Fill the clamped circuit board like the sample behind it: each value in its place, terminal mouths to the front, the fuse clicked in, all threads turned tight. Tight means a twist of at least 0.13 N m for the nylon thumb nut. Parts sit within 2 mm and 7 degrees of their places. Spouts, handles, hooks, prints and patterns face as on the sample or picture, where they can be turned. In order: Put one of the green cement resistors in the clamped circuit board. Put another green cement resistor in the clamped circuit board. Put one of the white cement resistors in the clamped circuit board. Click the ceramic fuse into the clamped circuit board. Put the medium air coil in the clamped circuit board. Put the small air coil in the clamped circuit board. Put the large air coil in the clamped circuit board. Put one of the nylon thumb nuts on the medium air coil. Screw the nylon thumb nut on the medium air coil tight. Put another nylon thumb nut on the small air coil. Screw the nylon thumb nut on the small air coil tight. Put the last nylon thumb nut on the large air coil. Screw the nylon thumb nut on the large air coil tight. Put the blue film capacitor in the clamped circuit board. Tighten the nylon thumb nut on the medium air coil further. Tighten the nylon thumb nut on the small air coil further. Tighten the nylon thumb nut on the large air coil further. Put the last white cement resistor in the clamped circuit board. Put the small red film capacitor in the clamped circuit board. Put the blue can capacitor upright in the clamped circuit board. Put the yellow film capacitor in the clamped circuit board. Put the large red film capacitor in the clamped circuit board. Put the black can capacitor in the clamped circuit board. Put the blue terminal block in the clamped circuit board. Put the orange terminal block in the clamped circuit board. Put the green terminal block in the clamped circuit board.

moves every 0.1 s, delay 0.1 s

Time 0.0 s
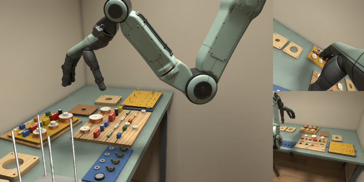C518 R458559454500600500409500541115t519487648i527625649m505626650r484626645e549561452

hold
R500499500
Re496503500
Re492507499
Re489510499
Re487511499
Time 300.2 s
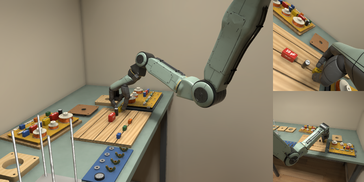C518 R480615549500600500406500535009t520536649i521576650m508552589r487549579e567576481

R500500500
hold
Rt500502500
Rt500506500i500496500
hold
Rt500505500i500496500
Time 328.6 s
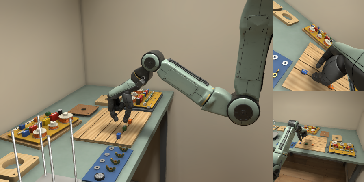C518 R484604486500600501407500535007t520537649i521575650m508553590r487548580e590581456

R498507493
hold
hold
hold
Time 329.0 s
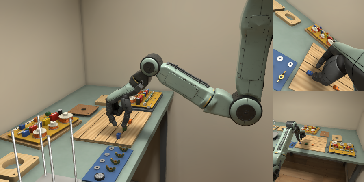C518 R484606484500600500407500536007t520537649i521575650m508553590r487548580e590581456

R499504499
R499509497500499500500
R499513496
R499516496
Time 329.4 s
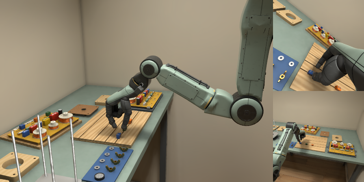C518 R483610483500600500406500535007t520537649i521575650m508553590r487548580e591581455

R499516498
R500514499
R501510500
R500506500
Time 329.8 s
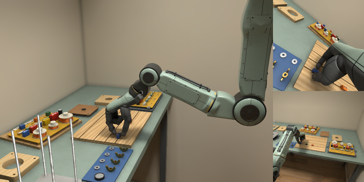C518 R483616483500600500406500535007t520537649i521575650m508553590r487548580e593581455

R500503500
hold
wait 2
Rt500505500i500496500
Rt500507500i500495500
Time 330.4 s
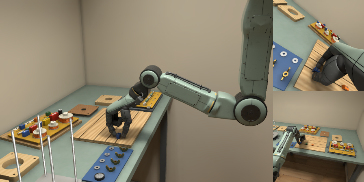C518 R483617483500600500406500535007t520537649i521575650m508553590r487548580e594581455

Ri500494500
hold
Rt500505498i501495498m500500499r500500499
Rt500509497i501492497m500500496r500500497
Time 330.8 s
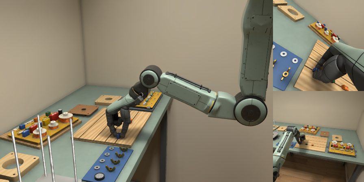C518 R483617483500600500406500535001t520542650i521571651m508553590r487548580e594581455

Rt501512496i502489496r500500496
Rt501511497m500500496r500500496
Rm500500496r500500496
Rm500500496r500500497
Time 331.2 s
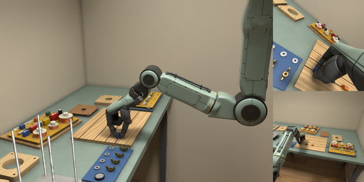C518 R483617483500600500406500535000t519543649i521570650m508553586r487548576e594581455

Rm500500496r500500497
Rm500500496r500501497
hold
Rm500500497r500501497
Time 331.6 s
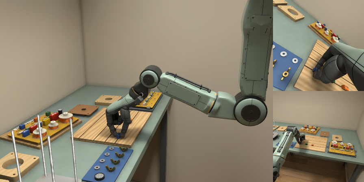C518 R483617483500600500406500535000t519543649i522570650m508553580r487549572e594581455

Rm500500497r500501497
R500495500
R500487500m500501498r500501498
R501476502
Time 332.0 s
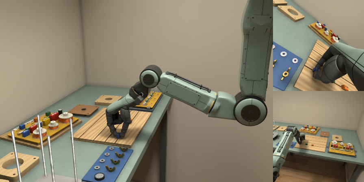C518 R483615483500600500406500535000t519543649i522570650m508553577r487550568e593581455

R502466506
R507468518
R514479535500501500500
R518490547
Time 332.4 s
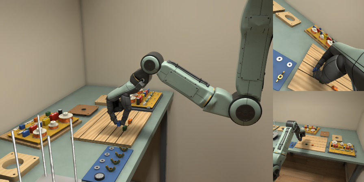C518 R485602489499600500406499535000t519543649i522570650m508554576r487551567e589581456

R519497550
R519500550
R519501550
R520500550
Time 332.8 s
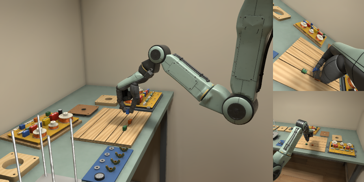C518 R493601508499600500406499535000t519543649i522570650m508554576r487551567e587581458

R520500550
R519500550501501500500
R519500550
R519500550
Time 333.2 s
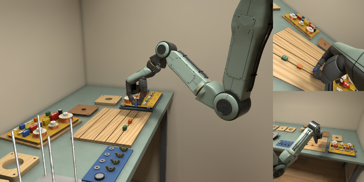C518 R502601530499600500407499536000t519543649i522570650m508554576r487551567e582581465

R519500550
R520500549
R520500549
R519500550501501500500t502511497r500501500
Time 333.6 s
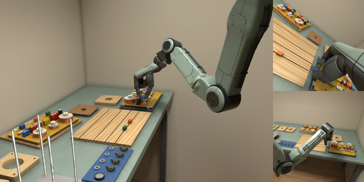C518 R510601553499600500407499536000t519543649i522570650m508554576r487551567e578578477

R519500550
R519500549
R519499549
R519499550
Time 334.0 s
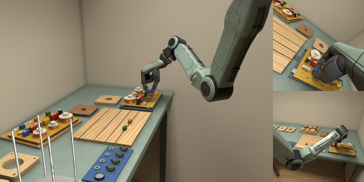C518 R519601575498600500407499536000t520543649i522570650m508554576r487552567e576574493

R519500550
R518507544501501500500
R514519534
R508526521
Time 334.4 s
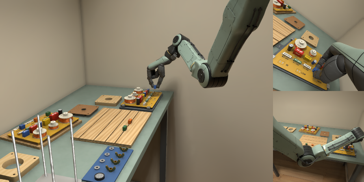C518 R528603599498600500407499537000t520543649i522570650m508554576r487552567e577564511

R503524508
R500516501
R499507498
hold
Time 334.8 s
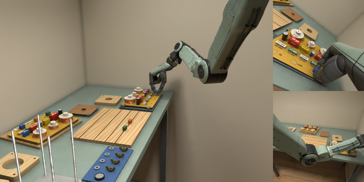C518 R529612603498600500407498537000t520543649i522570650m508554576r487552567e578564512

hold
R500500500
R500501500
R500501500500499500500
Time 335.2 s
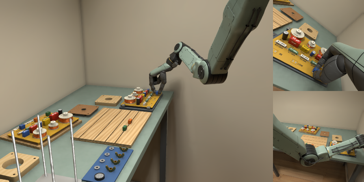C518 R529612603499600501407498537000t520543649i522570650m508554576r487552567e578564512

R500502499
R500504499
R500505499
hold
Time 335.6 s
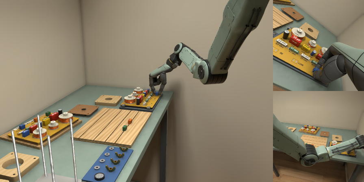C518 R529614602498600501407498536000t520543649i522570650m508554576r487552567e578564512

hold
hold
R500501500
R500502500
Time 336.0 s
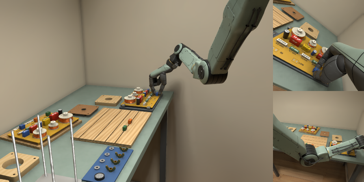C518 R529614602499600501407498536000t520543649i522570650m508554576r487552567e578564512

R500502500
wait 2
Rt501505499i500495499
Rt500499500i500499500
Ri500501500
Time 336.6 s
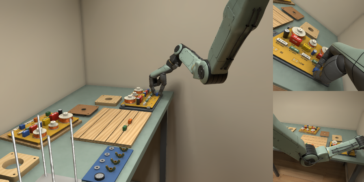C518 R529615602498600501407498536001t520543649i521571651m508554576r487552567e578564512

hold
Rt500499500i500501500
Ri500501500
Rt501497500i500503500
Ri500504500
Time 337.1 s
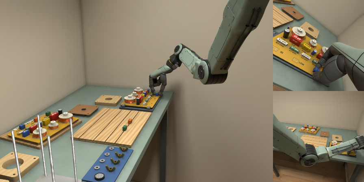C518 R529615602498600501407498536004t520540649i521573651m508554576r487552567e578564512

Rt500498500i499503500
Ri500501500
hold
hold
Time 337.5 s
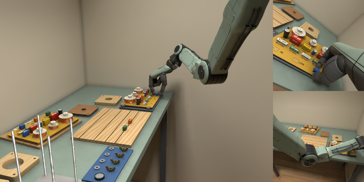C518 R529615602498600501407498536006t520539649i521575650m508554576r487552567e578564512

R500491500
R499482498
R495475489i500499500m500501504r500498505
R490473477m500499508r500497508
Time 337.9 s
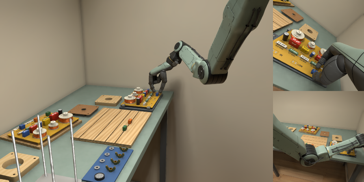C518 R529608600498600501407498536007t520539649i522575650m508554577r487551569e577565510

R484482464m500499505r500497508
R480494454m500499507r500499506
R479500450m500499506r500500504
R479500450m500499505r500500503
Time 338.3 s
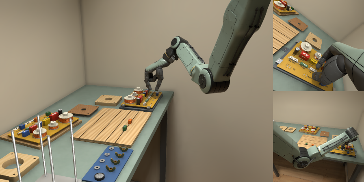C518 R521603582499600502407498537005t520539649i522574650m508553586r487548578e576572496

R479500450499499500500m500500503
R479501451
R478501450
R478500450499500500500
